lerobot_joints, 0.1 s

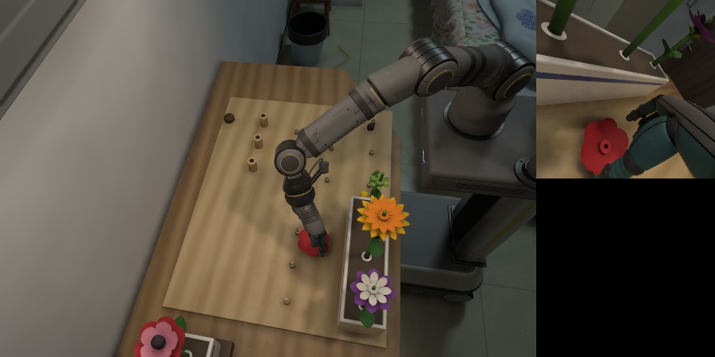R joints -34 57 -1 62 43 66 -107, 433 379 50, 0 1 -100, -51 86 0, 55, tips 12 -7 104, 13 85 105, 5 36 63. Torso joints 573. Base. Camera 415 735 878, 16 -51 -85, -98 -18 -7
{"j1.pos": -34.4, "j2.pos": 57.0, "j3.pos": -1.3, "j4.pos": 61.9, "j5.pos": 42.9, "j6.pos": 65.7, "j7.pos": -106.7, "grip.pos": 68, "thumb_x.pos": 12.5, "thumb_y.pos": -6.5, "thumb_z.pos": 104.4, "index_x.pos": 13.0, "index_y.pos": 84.9, "index_z.pos": 105.2, "middle_x.pos": 5.5, "middle_y.pos": 36.5, "middle_z.pos": 62.8, "t1.pos": 573.1, "forward.pos": 0.0, "left.pos": 0.0, "turn_left.pos": 0.0}

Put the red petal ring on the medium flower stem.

{"j1.pos": -34.1, "j2.pos": 59.6, "j3.pos": -0.7, "j4.pos": 61.7, "j5.pos": 43.2, "j6.pos": 63.6, "j7.pos": -108.3, "grip.pos": 68, "thumb_x.pos": 12.5, "thumb_y.pos": -6.5, "thumb_z.pos": 104.4, "index_x.pos": 13.0, "index_y.pos": 84.9, "index_z.pos": 105.3, "middle_x.pos": 5.5, "middle_y.pos": 36.4, "middle_z.pos": 62.8, "t1.pos": 573.2, "forward.pos": 0.0, "left.pos": 0.2, "turn_left.pos": 0.0}
